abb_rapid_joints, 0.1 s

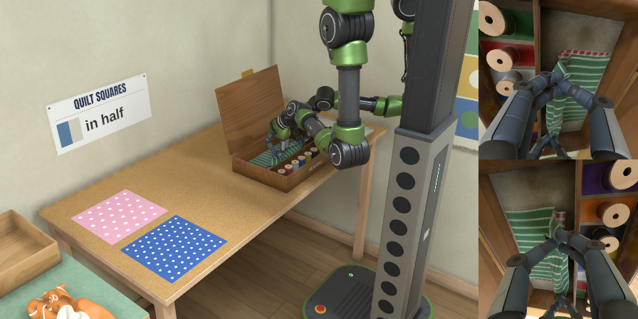R joints -29 -17 114 -26 -54 -144, 423 -90 83, 16 0 -99, -99 0 -16, 0, tips 0 -8 144, 12 4 145, -12 6 145. L joints -30 -16 113 -27 -55 -143, 428 82 84, 16 0 -99, 99 0 16, 0, tips 0 8 141, 12 -1 145, -12 5 142. Torso joints 739. Base. Camera -562 1432 965, 58 -66 -48, -76 -65 -4
T_ROB_R: MoveAbsJ [-28.7,-17.2,113.6,-26.5,-53.9,-144.0], vmax, fine, tool0;
T_ROB_R: g_MoveTo 0.0;
T_ROB_R: Set_thumb [0.0,-7.7,143.7];
T_ROB_R: Set_index [11.5,3.6,145.4];
T_ROB_R: Set_middle [-11.5,6.1,144.7];
T_ROB_L: MoveAbsJ [-29.6,-15.8,112.7,-26.9,-55.0,-143.4], vmax, fine, tool0;
T_ROB_L: g_MoveTo 0.0;
T_ROB_L: Set_thumb [0.0,8.2,140.8];
T_ROB_L: Set_index [11.5,-0.5,144.7];
T_ROB_L: Set_middle [-11.5,5.4,141.8];
Set_torso [739.1];
Set_base [0.0,0.0,0.0];

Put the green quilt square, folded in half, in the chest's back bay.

T_ROB_R: MoveAbsJ [-28.4,-16.9,113.2,-26.4,-53.9,-144.3], vmax, fine, tool0;
T_ROB_R: Set_thumb [0.0,18.5,127.2];
T_ROB_R: Set_index [11.5,-18.5,133.1];
T_ROB_R: Set_middle [-11.5,-12.6,134.8];
T_ROB_L: MoveAbsJ [-29.3,-15.4,112.2,-26.8,-55.0,-143.7], vmax, fine, tool0;
T_ROB_L: Set_thumb [0.0,-10.7,130.5];
T_ROB_L: Set_index [11.5,18.5,133.4];
T_ROB_L: Set_middle [-11.5,18.2,134.3];
Set_base [0.1,-0.1,0.0];
